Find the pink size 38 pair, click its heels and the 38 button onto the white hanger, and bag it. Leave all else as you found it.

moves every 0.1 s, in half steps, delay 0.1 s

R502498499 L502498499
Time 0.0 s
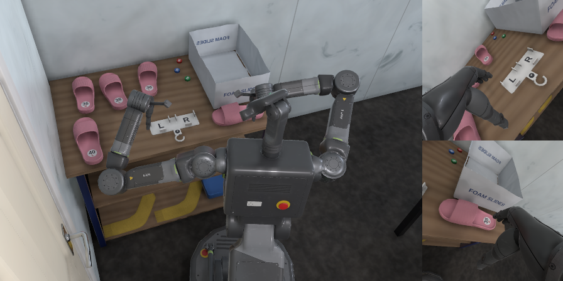C551 R562831568500600500500500600096t515488623i521606624m504606625r487607622l472604602e641772546 L453828547500600500501500400096t515512623i521394624m504394625r487393622l472396602e432822461

B499501497
B496505488
R501498498 B493511475
B489517461
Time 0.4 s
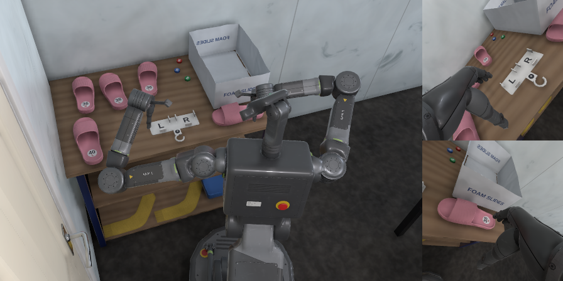C551 R565831566500600500505500600096t515488623i521606624m504606625r487607622l472604602e642772543 L455828550500600500496500400096t515512623i521394624m504394625r487393622l472396602e430822464

B486521449
B484525440
B482529431
B481532426
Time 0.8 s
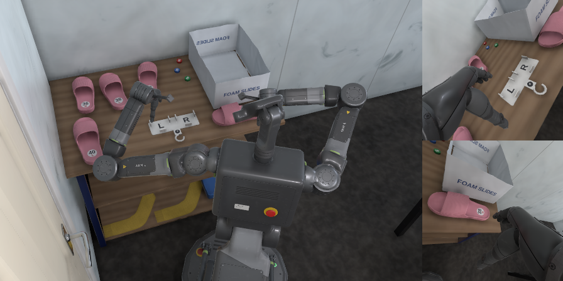C551 R571831559500600500520500598096t515488623i521606624m504606625r487607622l472604602e644772523 L460828560500600500481500402096t515512623i521394624m504394625r487393622l472396602e422822480

B480534422
B479535420
B479534420
B480533422
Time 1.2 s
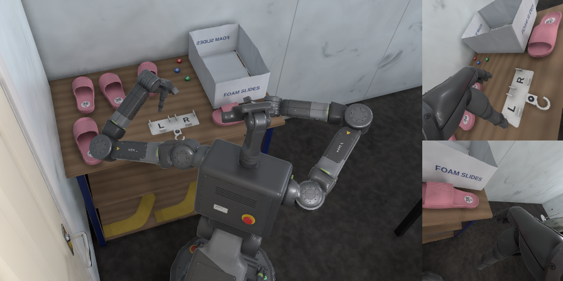C551 R579831548500600500541500591096t515488623i521606624m504606625r487607622l472604602e642772496 L471828574500600499459500409096t515512623i521394624m504394625r487393622l472396602e416822504

L503496497 B481531426
B483528434
B485524442
B488520453
